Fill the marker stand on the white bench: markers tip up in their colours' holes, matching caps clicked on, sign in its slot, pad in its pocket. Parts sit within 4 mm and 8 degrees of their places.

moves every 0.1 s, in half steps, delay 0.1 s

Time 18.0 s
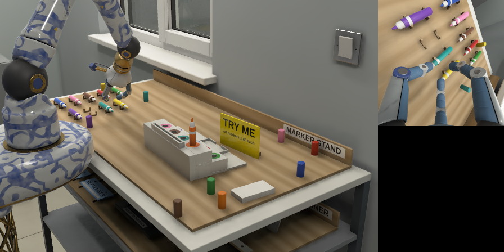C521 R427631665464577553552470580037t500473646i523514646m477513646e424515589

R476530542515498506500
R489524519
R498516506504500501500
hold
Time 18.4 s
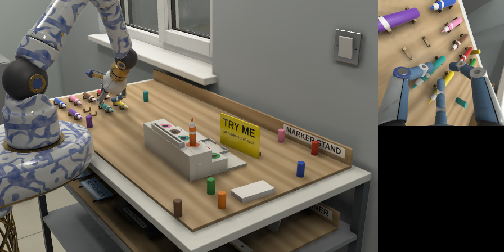C521 R422636673460571558552465578037t500473646i523514646m477513646e430522595

R500502500
R500502500
hold
hold
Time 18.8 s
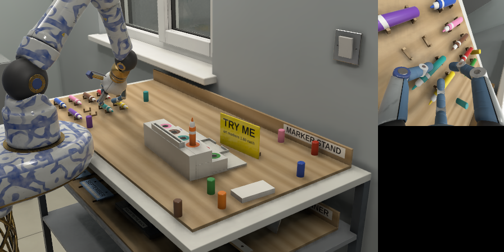C521 R422637673460571558552465578037t500473646i523514646m477513646e431523595

hold
R499512497t500504500i496498500m504498500
R498524495500502500500
R498532495t500504500i496498500m504498500
R497530497t500504500i496497500m504498500
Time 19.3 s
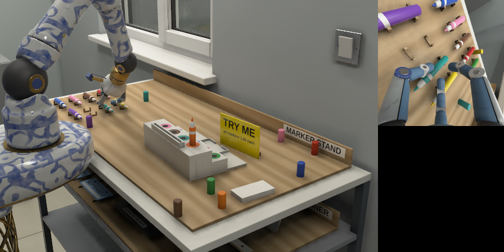C521 R422639672460571559552465578032t500476646i521512647m479512647e432525596

R498524499t500504500i496497500m504498500
R500514500t500504500i496497500m504498500
R500506500t500499500i496498500m504498500
Ri499500500m504497500
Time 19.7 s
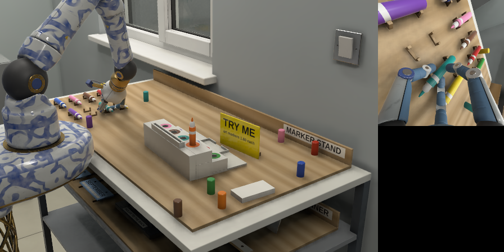C521 R422644672460571559552465578023t500480646i517510647m484510647e434528598

Rm505497500
Rt500503499i496498498m503498498
Rt500507498i490494496m507495496
Rt500508498i489493495m508495495
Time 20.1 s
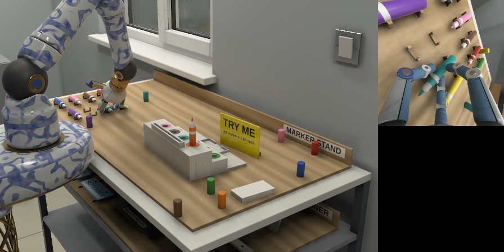C521 R422644672460570559552465577022t500479646i518510647m486509647e435528598

Rt500507497i488493494m509494494
Rt500507497i487493494m510494494
R503490499t500508496i486493493m511493493
R504476495496502499500i485492493m512493493
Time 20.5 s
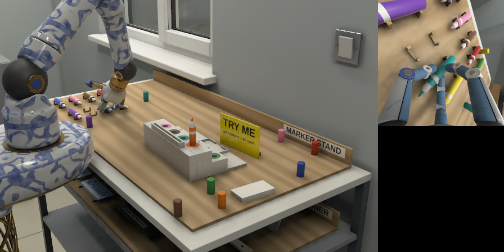C521 R421644672460570559552464577019t500482646i517509647m486508646e435528598

R513460481491502497500t500509496i488494494m512492493
R523452461485504494500t500507497i495498498m509493495
R536450443479506492500i499500500m507493496
R546452427476508491500i498499499m508492495
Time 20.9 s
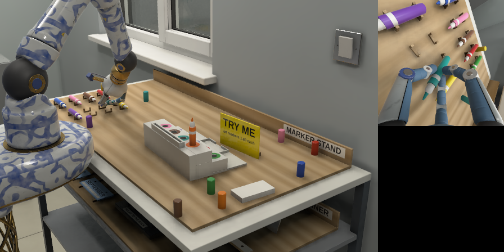C521 R424637668463574556553468578013t500482645i510506644m489508645e430521593

R551456419472508490500t500509496i496498498m509490494
R552460417472508490500
R552464417472508490500m509489494
R552466417472506490500
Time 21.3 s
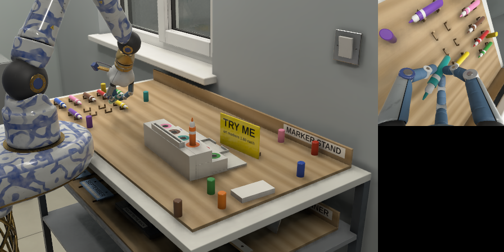C521 R435628652472586543556478580013t500482645i510506644m488508645e420511584

R553466415470506489500e466480477
R554468416470508489500t500510495m509488493e471484481
R554470416471508492500
R555472414471508492500
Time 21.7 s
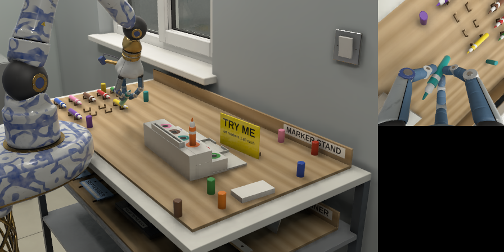C521 R447621634482595527559489580013t500482645i510506644m488508645e413506578

R555472414470508489500i497498499m509488493
R554472416470508489500
R554472416472508490500
R557472414472508490500t499510495i499498499m509487492
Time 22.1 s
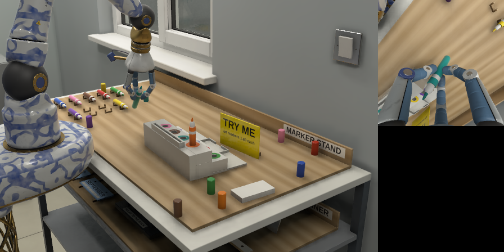C521 R459615615490599508563500577013t500482645i510506644m488507645e411504573

R555474414470508489500
R555474414470508489500
R555476414470508489500t499510496i499500500m508488493
R557476414470508489500
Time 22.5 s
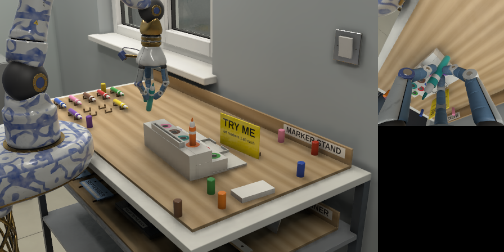C521 R471610597497599489568510573013t500482645i510506644m488507645e412504572

R557478414470508489500e511508517
R558480413472508490500t499511495i500499500m509488493e514510520
R556484412472508490500
R554490416472508490500
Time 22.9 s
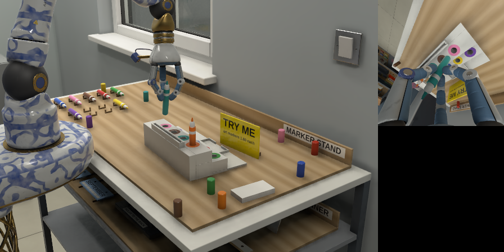C521 R484605578504595470573518566013t500482646i510506644m488507645e414505574

R543500435477506492500
R529510455485504494500
R515512476
R505510491497500497500t499507497i502501501m505491496
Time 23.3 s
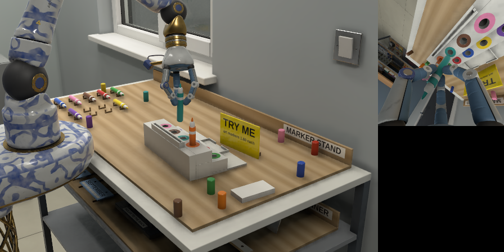C521 R494605563507589455578523558013t500482646i510506644m488507645e420508579

R501506498t499507497
R498502499498500499500t499508496
R500500500t499508496m506491495
hold
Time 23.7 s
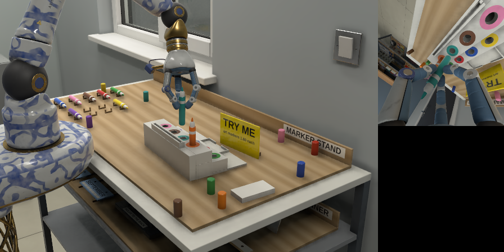C521 R494606562508588454578523558015t500482646i512506645m488507646e420509579

hold
hold
R500518500496500499500
R502536501492500497500
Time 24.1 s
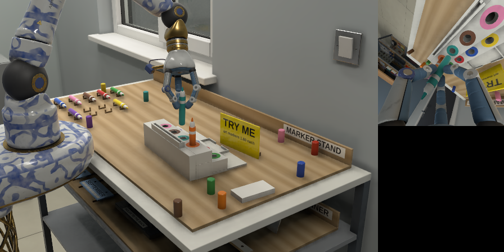C521 R494606562508588454578523558015t500482645i512507645m488507645e420509579

R501540503491500497500
R501534503492500497500
R500526500
R500522500
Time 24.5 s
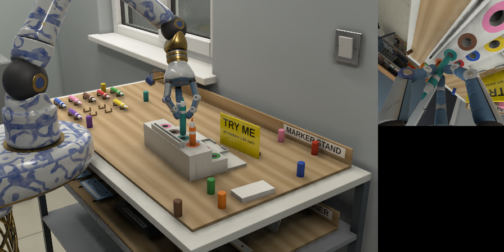C521 R494614563510585448578525557015t500482645i512507645m488507645e422512585

R500524500
R500528500
R500530500
R500526500
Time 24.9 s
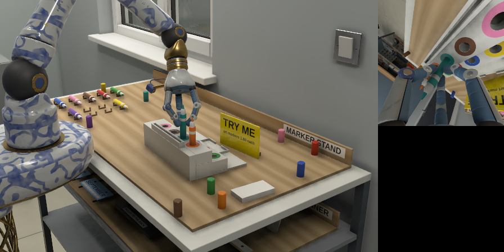C521 R495620563510585448578525557015t500482645i512507645m488507645e425515587

R500516500
hold
hold
hold
R500504500t500504499m503495498
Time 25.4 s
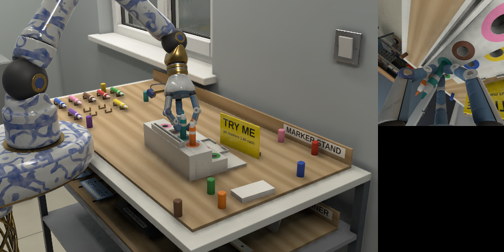C521 R494623563510585449578525557015t500482645i512507645m488507645e426516589

R500508500t500501500m501500500
Rt500499500i501501500m499500500
Rt500499500i502501500m498500500
R498496499t500498499i503502500m498500499
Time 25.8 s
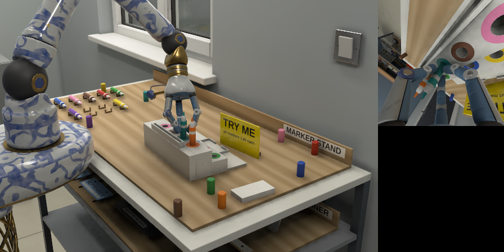C521 R495624563510585449578525557016t500481646i512507645m487509646e427517589

R499492502t500497499i503502500m497501499
R499480508t500492500i508505501m491505500
R494470521t500493501i508505501
R480468542506498502500t500497501m494503501
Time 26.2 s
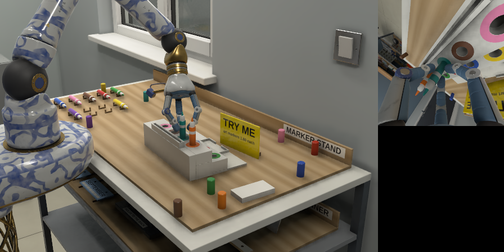C521 R494622564510585449578525557025t500477645i516509645m483510645e426516589

R468474563511496504500t500500501
R454482579519494507500
R447492587523494508500i501501500
R442500589524494511500m499501500
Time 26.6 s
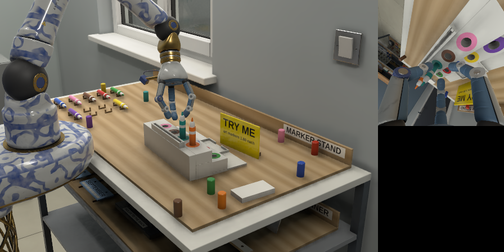C521 R488617576509589456576523561036t500473647i523513646m477513646e419511585

R439504591524494511500
R439504591526492512500
R441506591526492512500
R442508589526494512500
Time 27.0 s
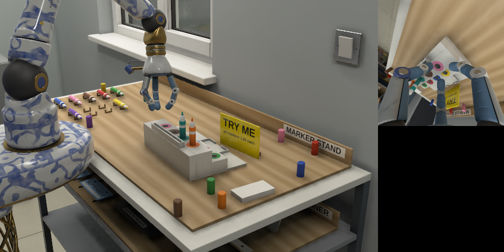C521 R475617596504596472571517568038t500473647i523514646m477514646e414508582

R441508591526494510500e485496501
R439508591526494510500
R440510589526492512500
R440512589526492512500
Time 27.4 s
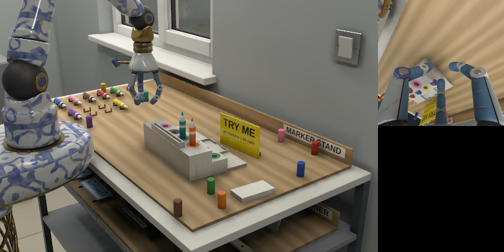C521 R461619615498599489567509574038t500473647i523514646m477514646e411507582

R442512589526494510500
R439510591526494510500
R440510589526494510500
R442512589526492512500
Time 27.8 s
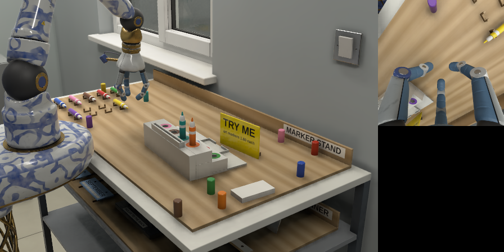C521 R448621635491599506562501578038t500473647i523514646m477514646e410508583

R442512589527492512500
R443512590528494510500
R442512589526494510500
R441514591526494510500
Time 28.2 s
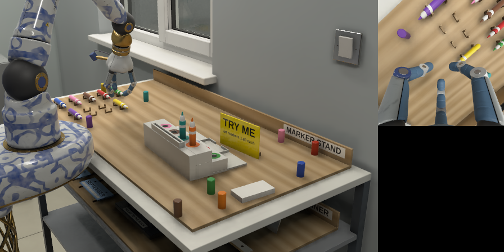C521 R433624656481595525558490581038t500473647i523514646m477514646e412511589

R441514591526494510500e514522531
R442514589526494510500e517526534
R442516589526492510500e526532535
R443518590526492510500e532538535
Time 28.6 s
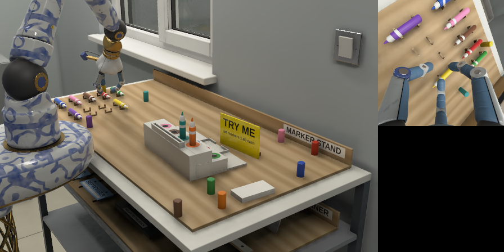C521 R421626673474589538555481581038t500474647i523514646m477514646e414514594

R443520590526494510500e537544537
R443524590528494510500e545552540
R447528587526494510500e549560539
R459530566521496508500
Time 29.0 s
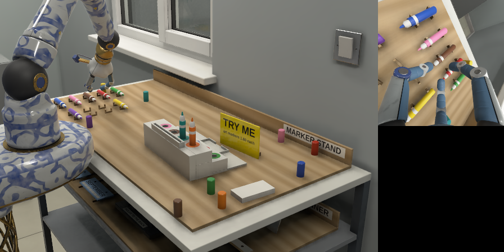C521 R408630692465578552552471580038t500474647i523514646m477514646e421523602

R474528542513498505500
R488522521508500503500
R497516508504500501500
R502508501
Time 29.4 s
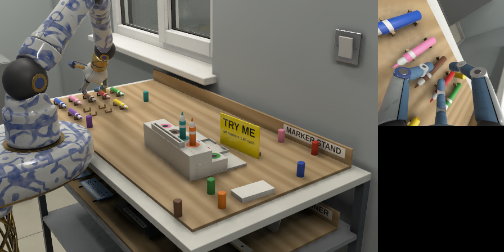C521 R401636703461571558552465578038t500474647i523514646m477514646e428534608

hold
R500502500
hold
R500500500
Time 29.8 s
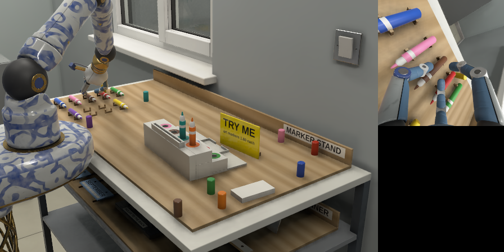C521 R401637703461571559552465578038t500474647i523514646m477514646e429534608

hold
hold
R500512500t500505500i497498500m503498500
R500524500
R500532500t500505500i497498500m503498500
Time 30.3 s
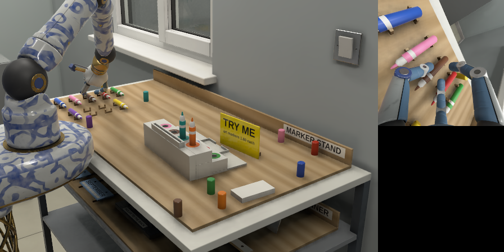C521 R401639703461571559552465578034t500476647i522513646m478513646e429535608

R502530501t500505500i496498500m503498500
R502522501t500505500i496498500m503498500
R500514500t500505500i496498500m503498500
Rt500500499i496498500m504498500
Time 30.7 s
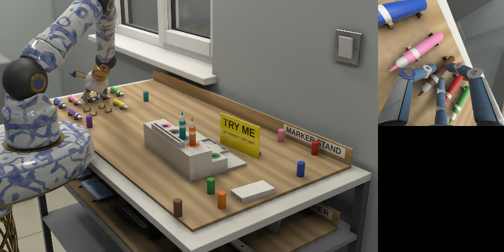C521 R401644703460571559552465578025t500481647i518511646m481511646e433540610

Ri496498500m504498500
Ri501500500m504498500
Ri501500500m504497500
Ri498499499m500499500
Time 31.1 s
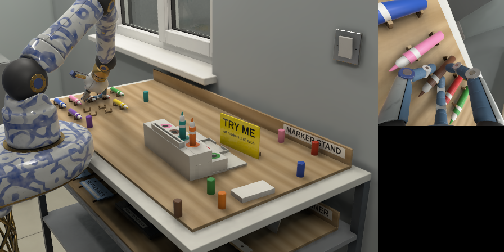C521 R401644703460571559552465578023t500480646i518510647m485509647e433541610

R501502498t500505499i492496497m504497498
Rt500509497i487493494m509494495
R503500499t500511496i484491492m513493493
R503488499
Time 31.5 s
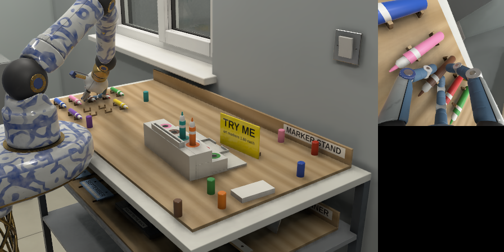C521 R401644703460570559552464578019t500482646i516509646m486508646e434541610

R506474496496502499500m513493493
R517460476491504497500t500509496i490495496m512493493
R527452457487504495500t500507496i496499498m509492494
R541450434481506493500t500506496i499500500m506492495
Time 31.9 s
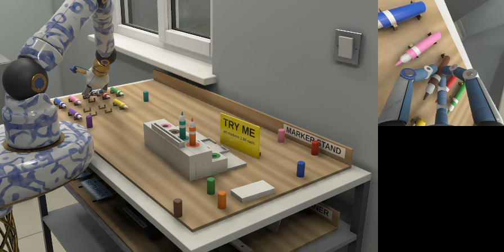C521 R403638700463573557553467578012t500483646i510505644m489509646e429535608

R551454419476506491500t500507496i498500499m507491494
R554458411474506490500t500508496i496499499m508490494
R557462408474508490500t500509496m508489494
R560466407474508490500
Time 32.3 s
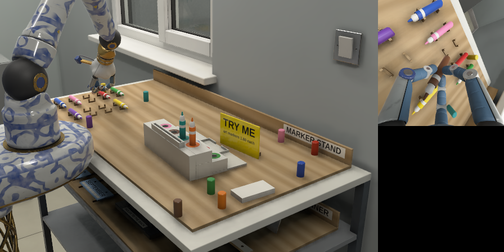C521 R414629683470584546555476580013t500483645i510505644m488509645e419520599

R560468407474508490500
R558470406471506492500
R560472407471506492500
R559474409474508490500i497499499m508488493e476478472
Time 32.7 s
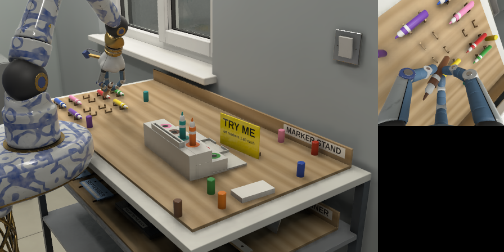C521 R428623663478592531558486580013t500483645i510505644m488508645e412512590

R559474409474508490500
R558472406472506490500
R560474407472506490500
R560474407474508490500t500510495i499499500m509488493
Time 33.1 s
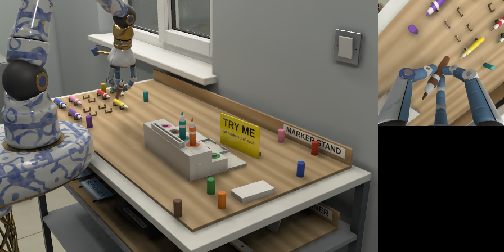C521 R441617643487598515562496579013t500482645i509505644m487507645e409507583

R560474407474508490500
R562476408471506492500
R562476408471506492500
R562476408472508490500i499500500m509487492
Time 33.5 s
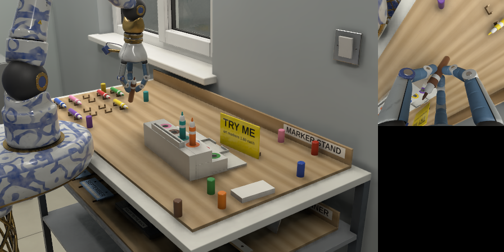C521 R455612624494600497566506575013t500482645i509505644m487507645e408505578

R560476407474508490500
R560478407474508490500
R562478408472506490500t499510495i501500500m509488493
R562480408472506490500
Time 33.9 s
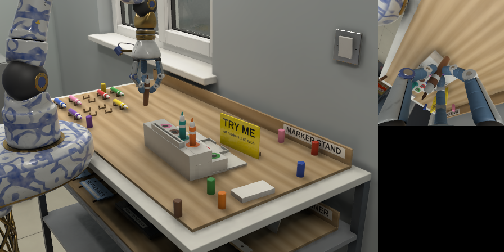C521 R468607603500598479571514569013t500482645i509505644m487507645e410504576

R562482406474508490500e511508510
R562488406474508490500
R559492409474506490500
R548502428479504492500
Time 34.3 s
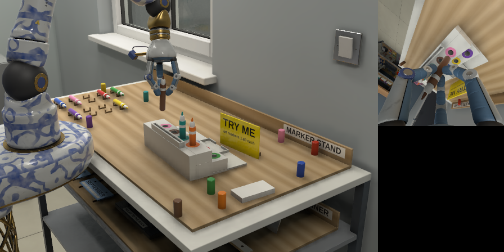C521 R481603584505592462576521562013t500482645i510505644m487507645e412506577

R532510452485502494500
R515514476
R505512491t499509496i501500501m508490494
Rt499507497i502501501m506492495
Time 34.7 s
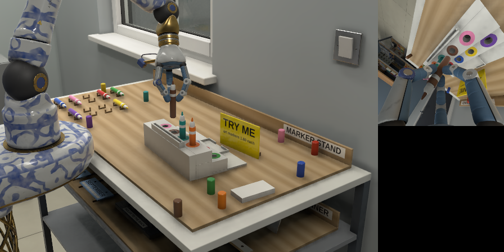C521 R487605575507589454578524558013t500482645i510505644m487507645e416508580

R500502500t499507497
Rt499508497
Rm506491496
R500500500
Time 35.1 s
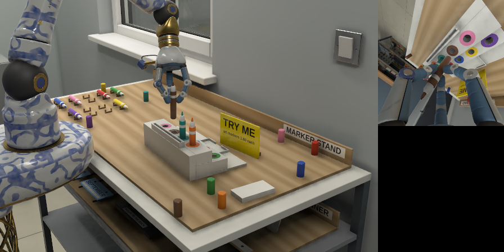C521 R488606574508588454578524559015t500482646i512506645m487508645e417508580

hold
hold
R500518500494500498500
R500536500491500497500
